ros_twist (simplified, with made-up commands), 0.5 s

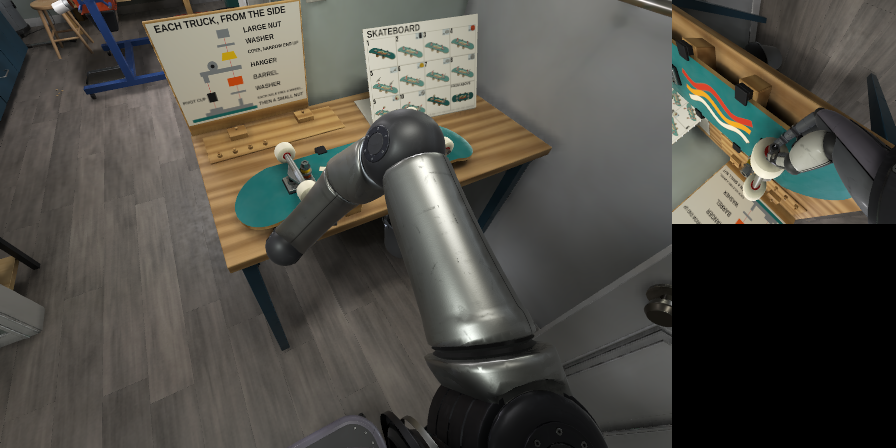R 587 -187 101, 89 -46 9, 1 -17 -98, 2, tips 12 27 104, 13 48 106, 6 36 57, -8 34 51. Base. Head -25 52. Camera 119 -33 637, 56 -26 -79, -42 -91 0

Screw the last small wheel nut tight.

twist: {linear: {x: 0.001, y: 0.001, z: 0.005}, angular: {x: 1.47, y: 0.07, z: 0.00}}
gripper: {position: 0.000}
thumb: {thumb_x: 0.001, thumb_y: -0.002, thumb_z: -0.001}
index: {index_x: 0.000, index_y: 0.000, index_z: 0.000}
middle: {middle_x: 0.000, middle_y: 0.002, middle_z: -0.004}
ring: {ring_x: 0.000, ring_y: 0.002, ring_z: -0.007}
cmd_vel: {linear: {x: 0.000, y: 0.000}, angular: {z: 0.000}}
head: {pan: 0.00, tilt: 0.00}
